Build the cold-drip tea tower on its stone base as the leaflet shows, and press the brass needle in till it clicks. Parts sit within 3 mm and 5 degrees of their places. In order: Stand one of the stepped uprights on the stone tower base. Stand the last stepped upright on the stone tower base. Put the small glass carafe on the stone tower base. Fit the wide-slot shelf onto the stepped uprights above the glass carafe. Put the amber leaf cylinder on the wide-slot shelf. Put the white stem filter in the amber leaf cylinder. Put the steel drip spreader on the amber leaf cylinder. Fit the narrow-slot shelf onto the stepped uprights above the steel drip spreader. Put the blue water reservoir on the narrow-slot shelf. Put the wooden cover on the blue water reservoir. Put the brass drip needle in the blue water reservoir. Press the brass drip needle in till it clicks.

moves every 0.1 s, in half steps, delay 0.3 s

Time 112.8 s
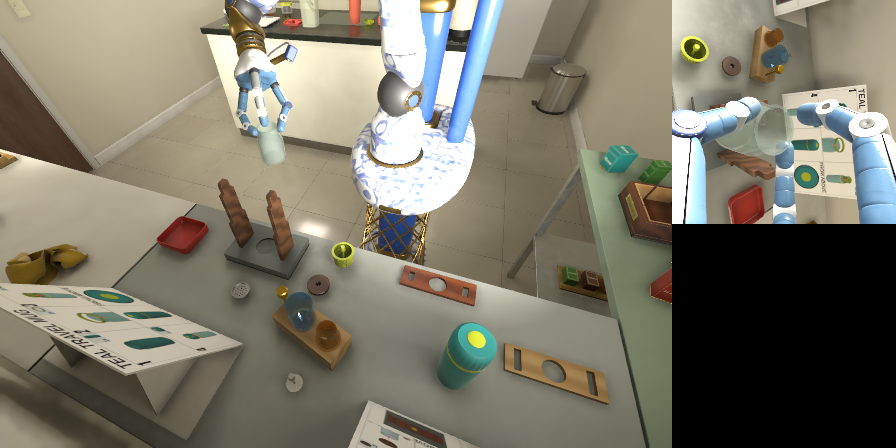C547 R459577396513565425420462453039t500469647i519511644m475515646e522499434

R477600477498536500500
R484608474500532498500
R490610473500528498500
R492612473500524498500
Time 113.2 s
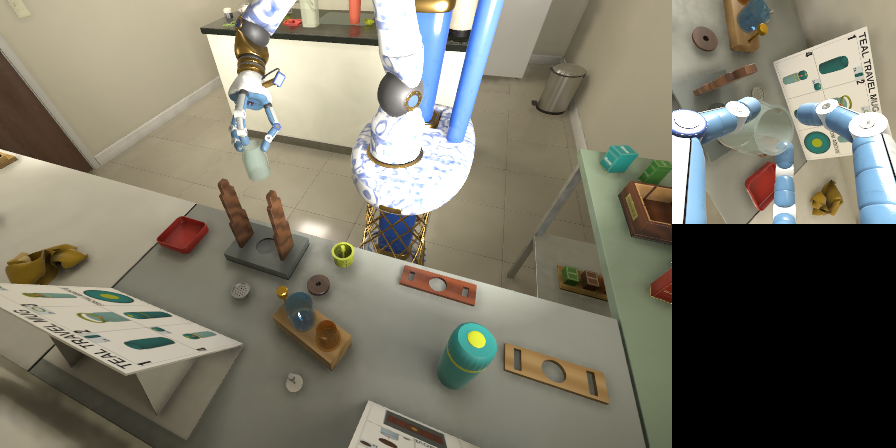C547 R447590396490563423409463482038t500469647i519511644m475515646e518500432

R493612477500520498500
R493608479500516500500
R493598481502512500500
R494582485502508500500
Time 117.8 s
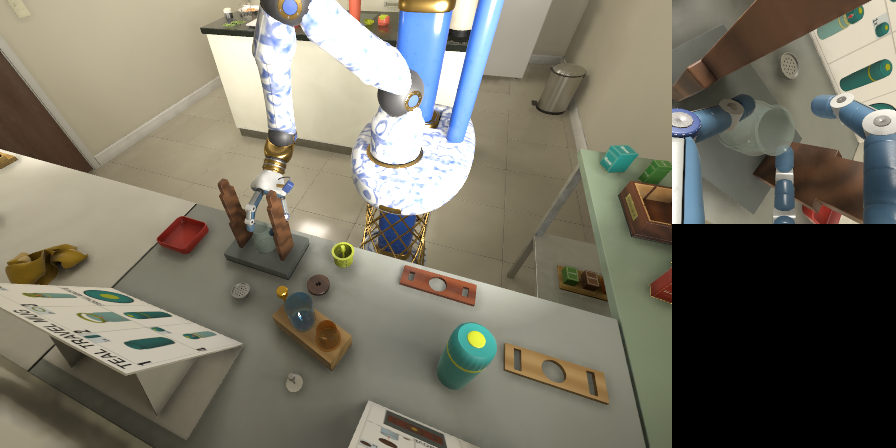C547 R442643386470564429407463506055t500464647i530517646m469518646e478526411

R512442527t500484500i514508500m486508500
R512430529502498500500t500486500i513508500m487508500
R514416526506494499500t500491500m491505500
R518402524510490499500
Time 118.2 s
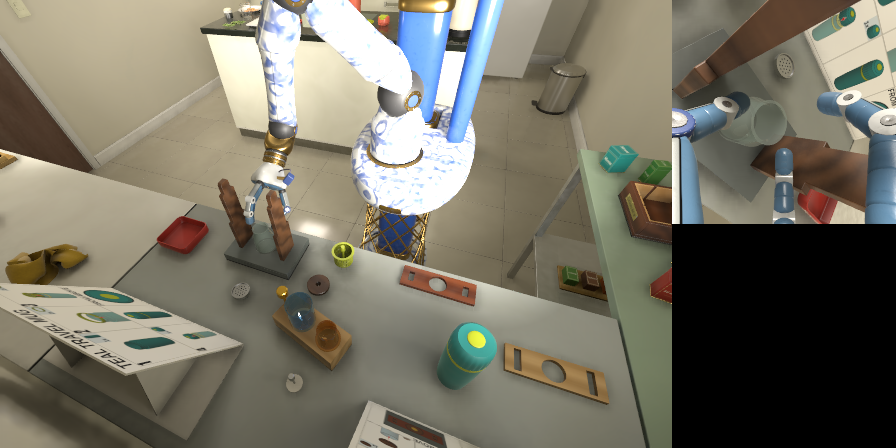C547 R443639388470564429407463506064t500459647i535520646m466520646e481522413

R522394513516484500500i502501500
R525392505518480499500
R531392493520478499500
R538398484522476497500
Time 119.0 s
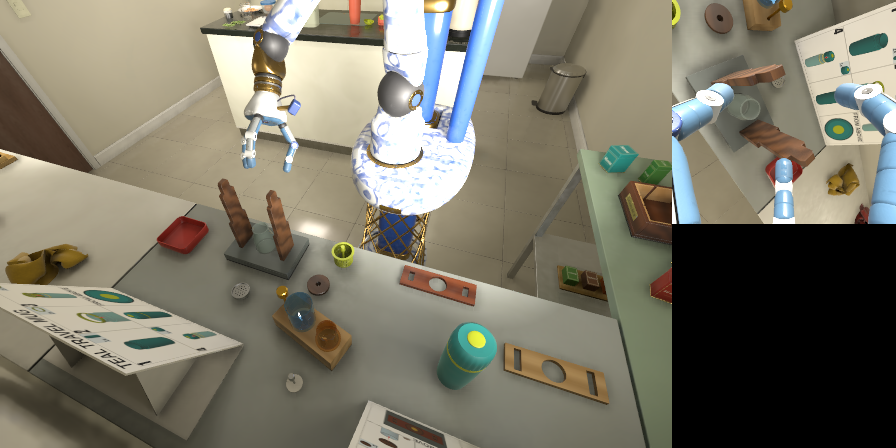C547 R454596392484577438409464479094t500445647i548528646m453527647e526499434

R588510441511476492500
R588526441507478493500
R587538443503482495500
R585544443501486496500
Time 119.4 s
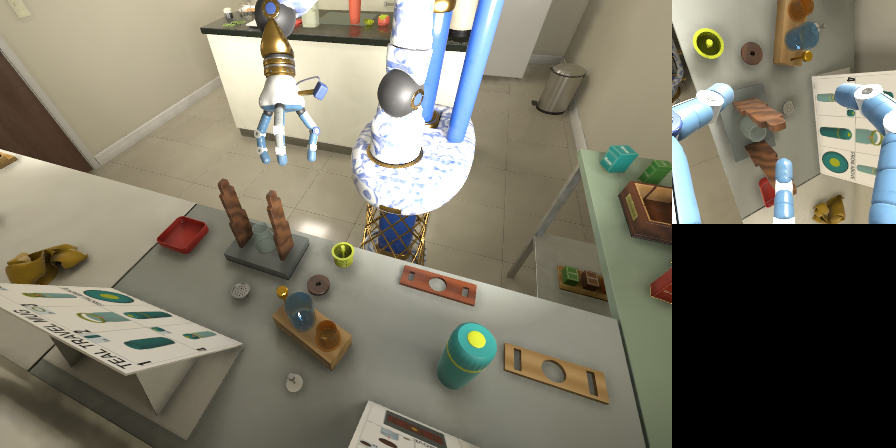C547 R471589381499585448415471456094t500445647i548528646m453527647e538498442

R585546445501486496500
R585550445501486496500
R581552448499490496500
R581552448499490496500
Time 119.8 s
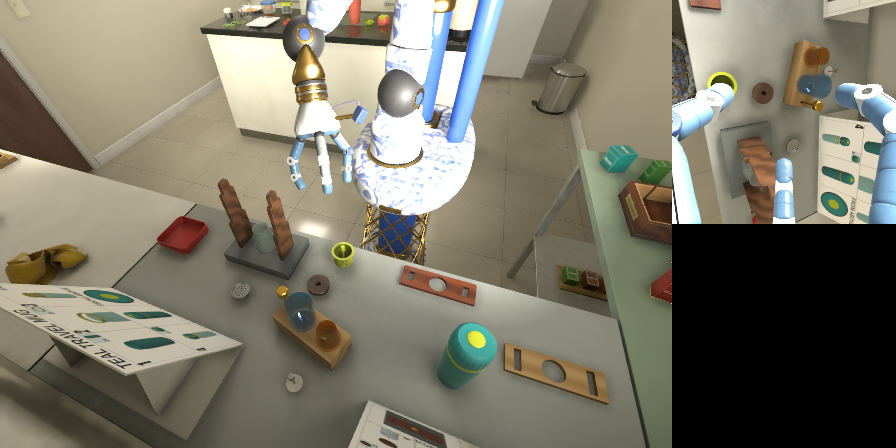C547 R490597368507587451420476445094t500445647i548528646m453527647e539498441

R583552448499490496500
R585550445499490496500
R583548448499492496500
R585548447497492496500
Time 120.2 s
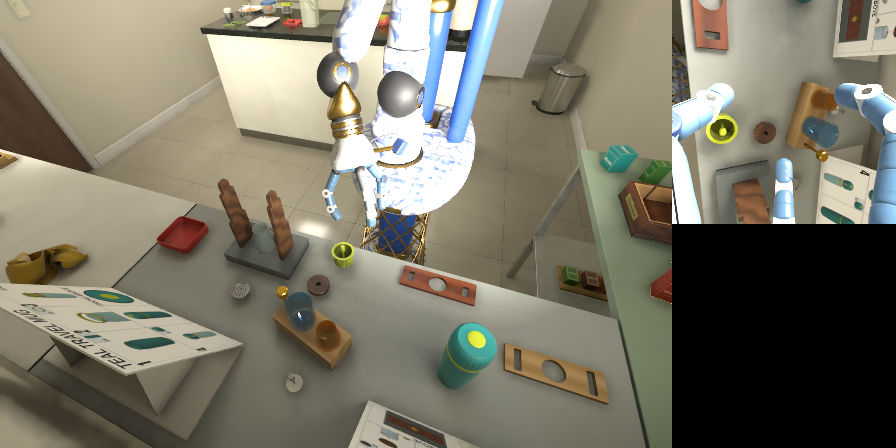C547 R508608357513587453425478438094t500445647i548528646m453527647e536498435

R585546447498492498500
R587542447500492498500
R589540447500492498500
R589536445498492498500
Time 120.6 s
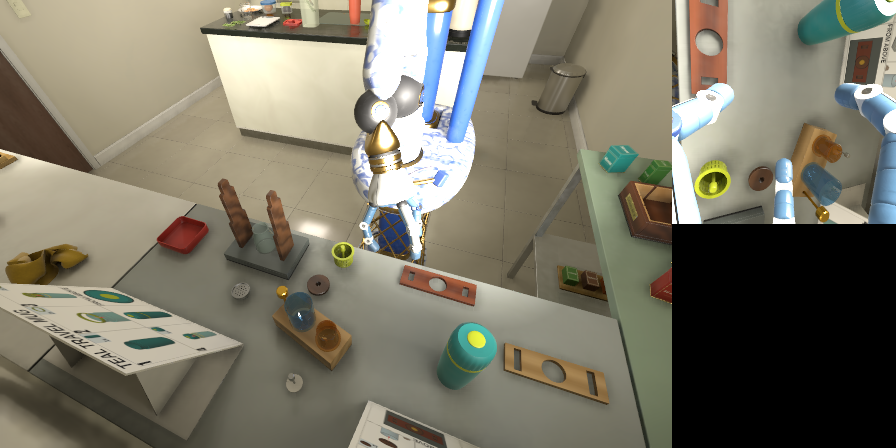C547 R526619345518587454428480433094t500445647i548528646m453527647e531499422

R589532445498492498500
R591530444500492498500
R593530442500492500500
R591526443500492500500
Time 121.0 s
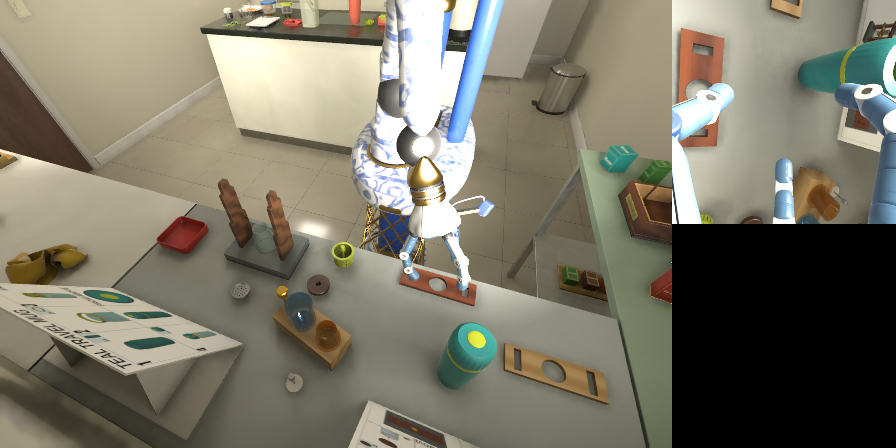C547 R545628334521587456432480429094t500445647i548528646m453527647e529504406

R593524442502490500500
R593522442502492502500
R590520439502492502500e486560427
R594520440505490503500e485572423
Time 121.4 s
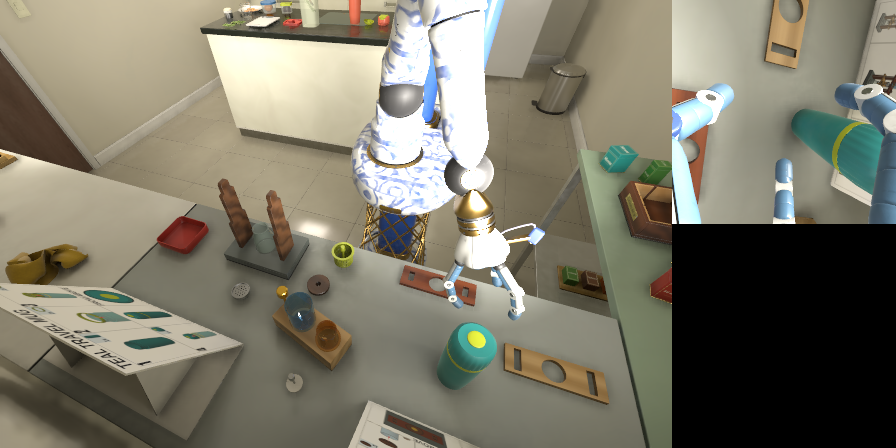C547 R565635321523588459437481424094t500445647i548528646m453527647e533511391

R590520435507490507500e497584422
R588522435510488511500
R574524441516488514500
R555528450523486519500
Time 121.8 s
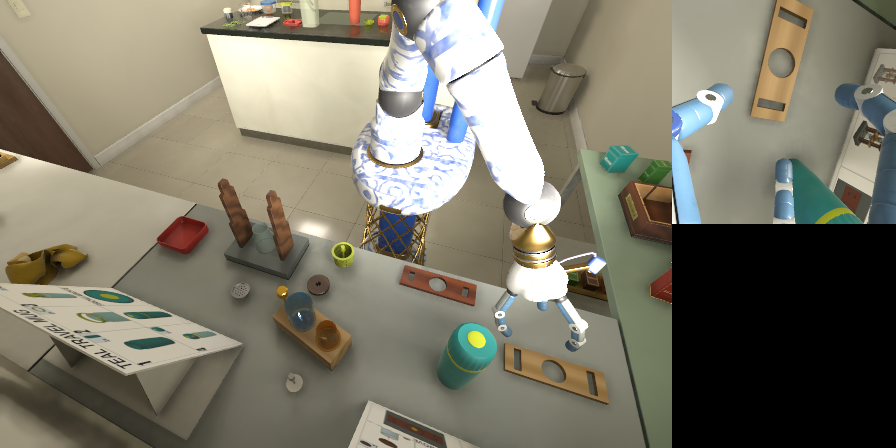C547 R585640308524590464443482419094t500445647i548528646m453527647e529524374

R529532462525486523500
R506532475523488523500
R494534487523490521500
R489538494521492519500
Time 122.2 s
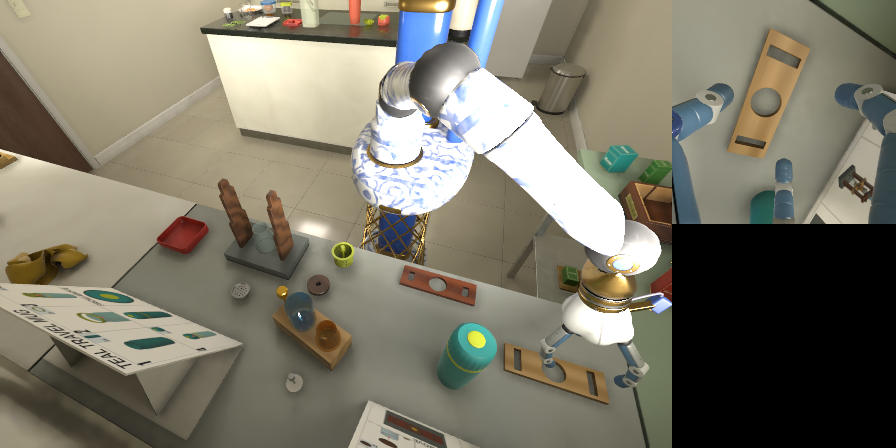C547 R599645297515597480454489412094t500445647i548528646m453527647e535546359

R492540497514494514500
R496534499507498509500
R498520500503500504500
hold
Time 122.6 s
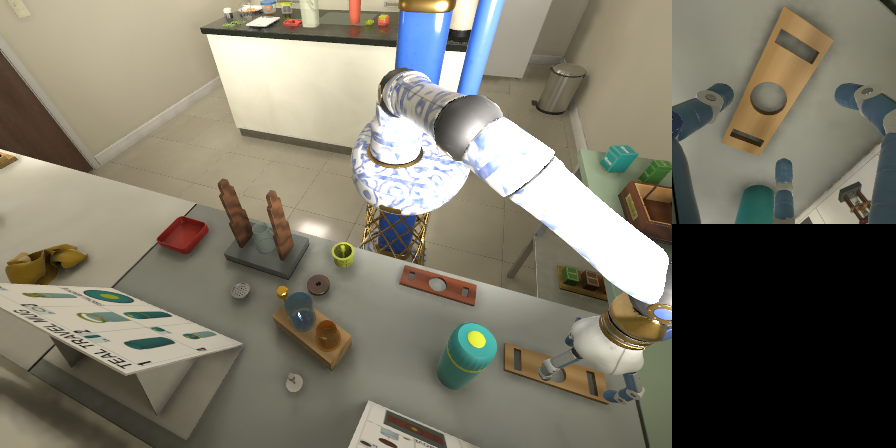C547 R597653295501600498462499408094t500445647i548528646m453527647e546562354

hold
R498500500
R500504500
R502520500
R502538500
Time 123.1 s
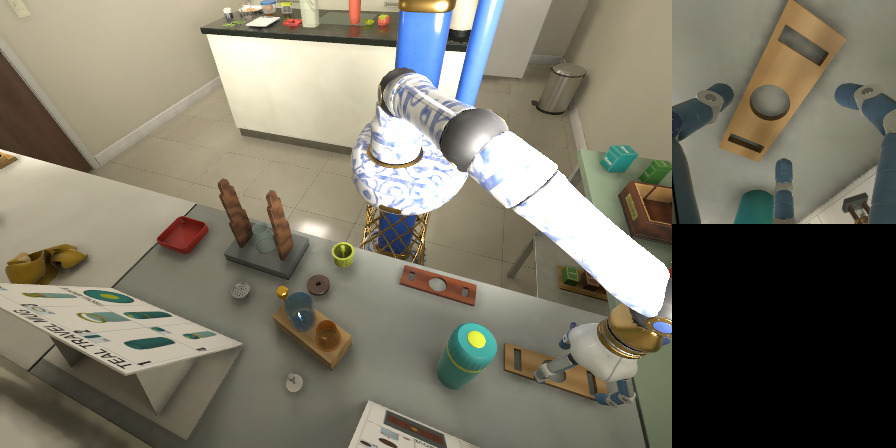C547 R597656295499600501462500407094t500445647i548528646m453527647e550567353

R502542500
R502536500
R500520500
hold
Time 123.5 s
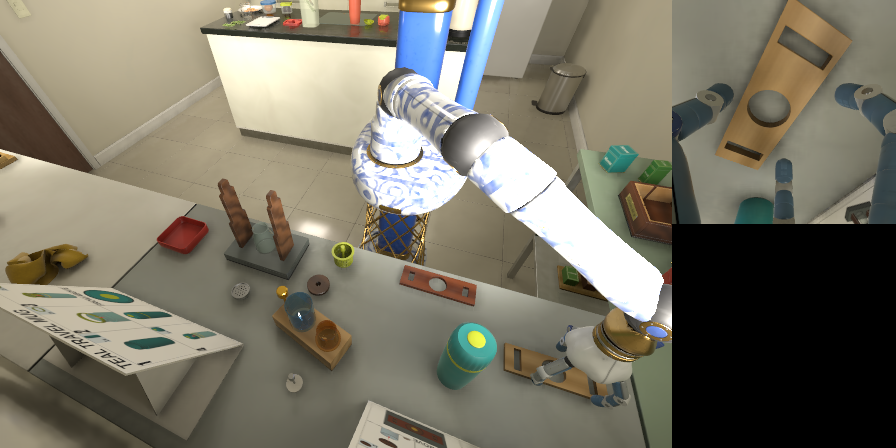C547 R597661294499600501462500407094t500445647i548528646m453527647e551569353

hold
R500500500
Rt500503500i497498500m503499500
Rt500508500i492496500m508496500
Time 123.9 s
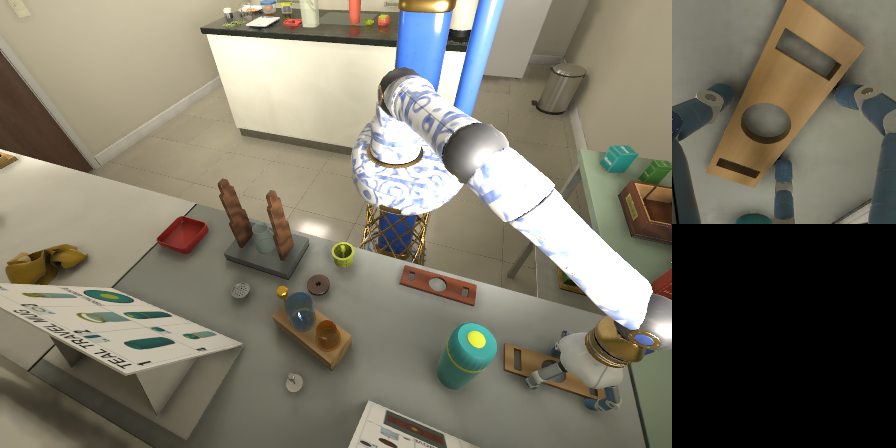C547 R597666294499600500462500407094t500445647i548528646m453527646e552572352

R500502500t500512500i489494500m511494500
Rt500511500i490494500m511494500
R500504502t500503500i498499500m503498500
Rt500505499i495496499m506496499
Rt500511498i489491498m512491498
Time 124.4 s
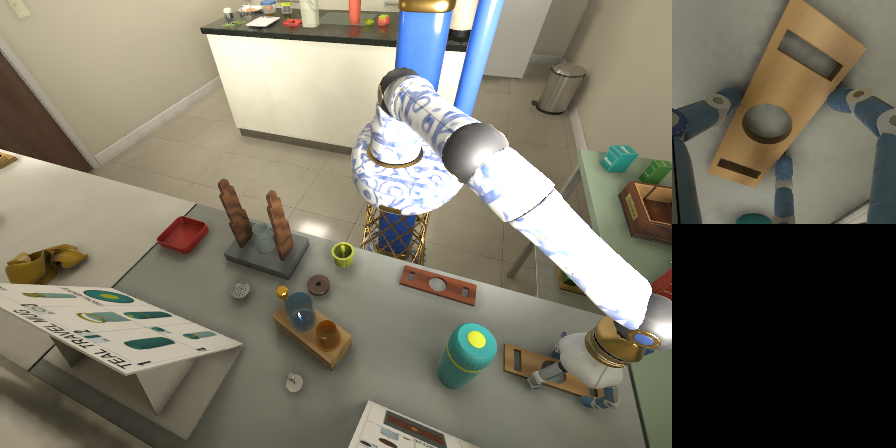C547 R597666294499600500462500407079t500453647i540524647m459524646e552572352

Rt500515497i484488496m517488496
Rm514489497
Rt500518497i489487497m511487497
Ri494487498m505487498
Ri497486498m503486498
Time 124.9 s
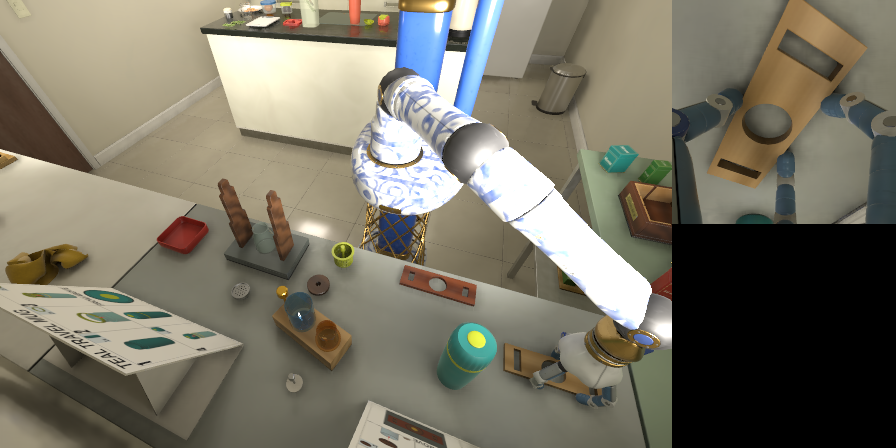C547 R597666295499600501462500407068t500454647i533523646m466523646e552572352

hold
Ri499485498m502486498
hold
R500500500i500484497m500486498
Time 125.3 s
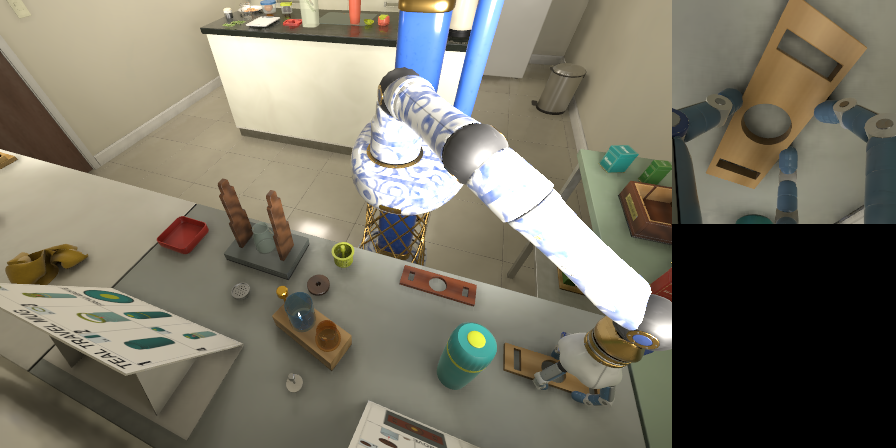C547 R597666295499600501462501407062t500453647i527521645m471521645e551573352

R500484500e496494499
R498464502500500502500t500520496i501485498m499485498e490482501
R488446514501500504500
R474436528499502506500
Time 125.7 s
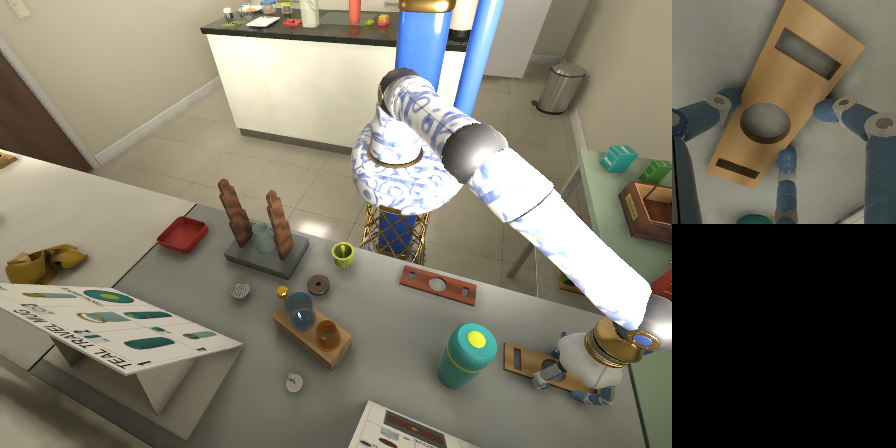C547 R597666295499600501462501407063t500452647i528520645m471520645e551572352

R458432544499504508500
R445432556501504510500
R436436562503504510500
R432440562503504508500e445418536
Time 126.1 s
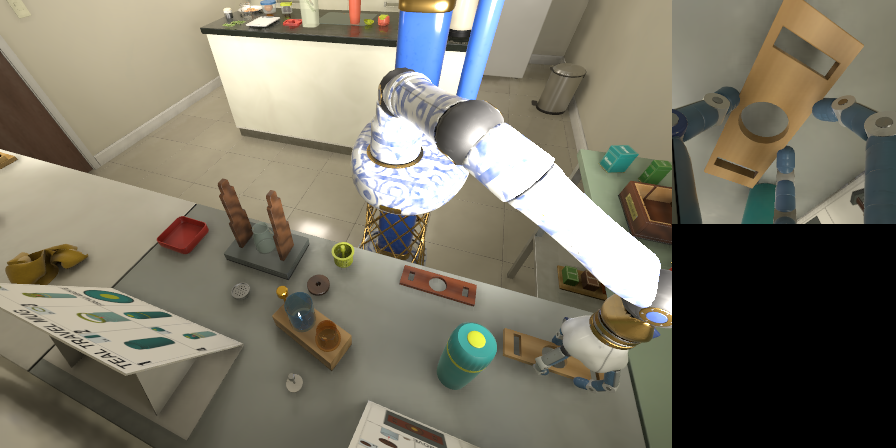C547 R594654299496600500461498408063t500451647i528519645m471519645e547563353

R428442563501504508500e445424540
R426444563501502510500e450428548
R424448561503502508500
R422450560503504508500
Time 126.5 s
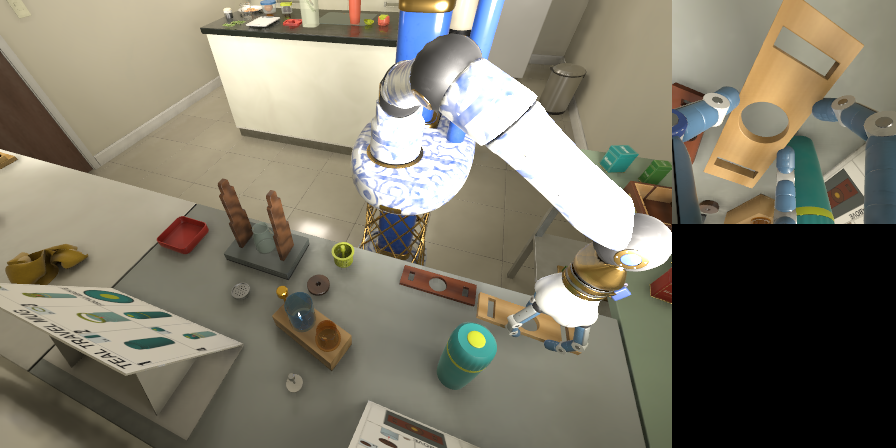C547 R580641312490599500459496409063t500451647i528519645m471519645e536543360

R415452557503502508500
R415456553503502506500e457444565
R412458551503502504500e457450569
R410460549503502506500e464452574
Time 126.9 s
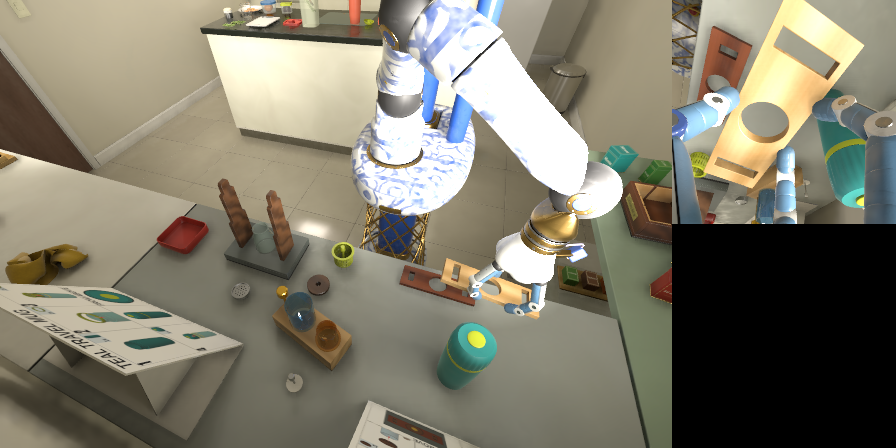C547 R565631324485599500458493410063t500451647i528519645m471519645e525527372

R408460548
R408460546
R405460544502500502500
R407460542
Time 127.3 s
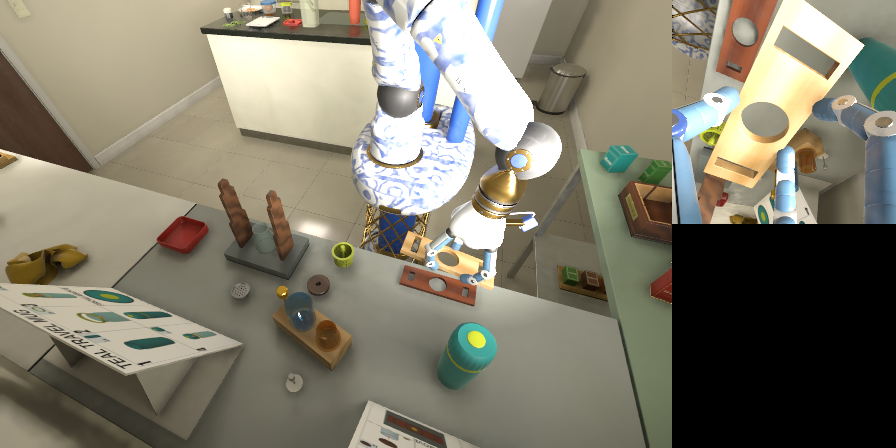C547 R544621337481598501457492410063t500451647i528519645m471519645e516515388

R407460540e505470578
R405460540e513474573
R403460540504500499500e526478567
R405460540e536482555
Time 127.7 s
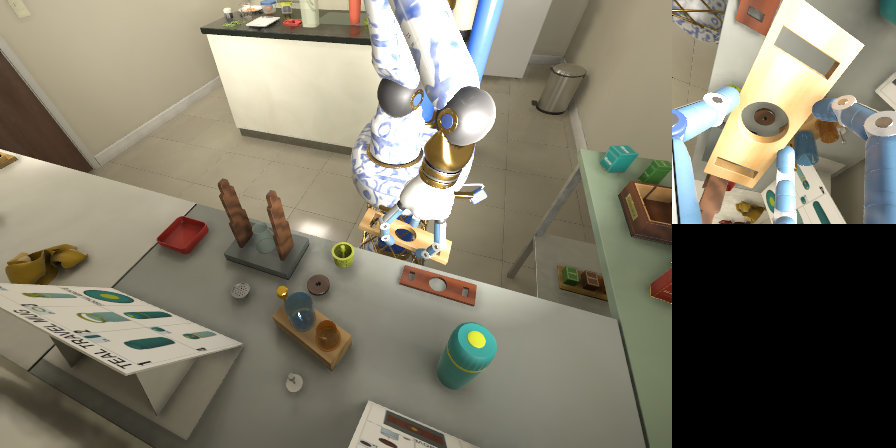C547 R524612347481598501457493410063t500451647i528519645m471519645e515506407

R405460540502500498500
R405464540502500498500
R403470540504498497500
R401472541503498495500
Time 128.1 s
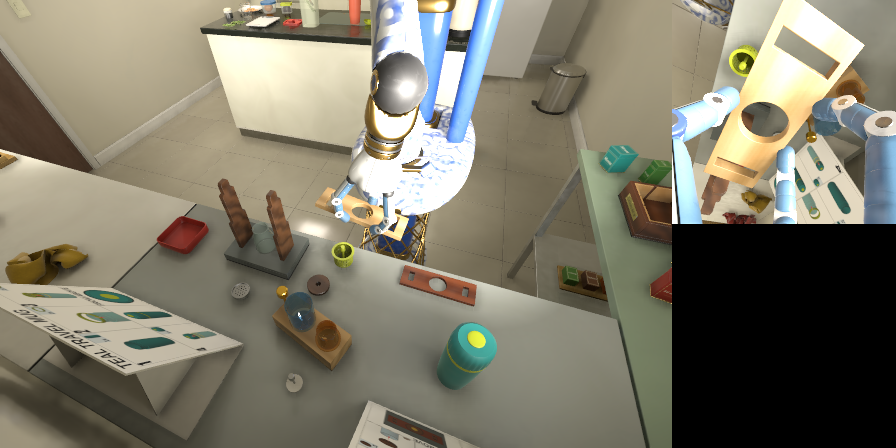C547 R504604356483598503457495410063t500451647i528519645m471519645e520501422

R401478543501500494500
R399482543501500494500
R399488543501498494500
R399494543501498494500e433516524
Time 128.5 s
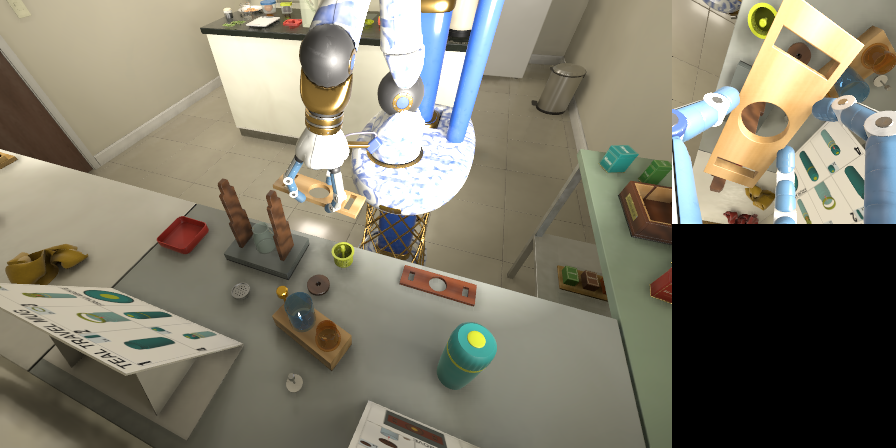C547 R483597365488599503458498409063t500451647i528519645m471519645e525499427

R399502545499498494500e423522527
R403508542499498492500
R414516537499498492500m499487499
R428526531499500494500
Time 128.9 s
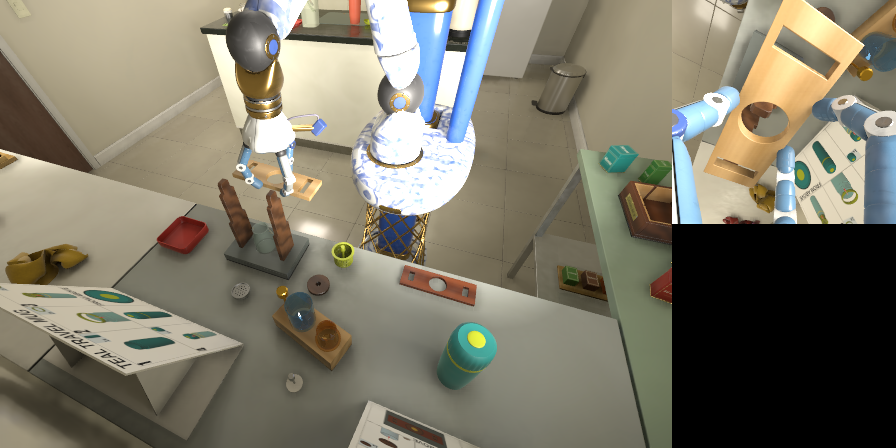C547 R462595375494600503459500409063t500451647i528519645m471519645e513501431

R454532521501500496500
R479534509500500498500
R494522501500500500500
hold
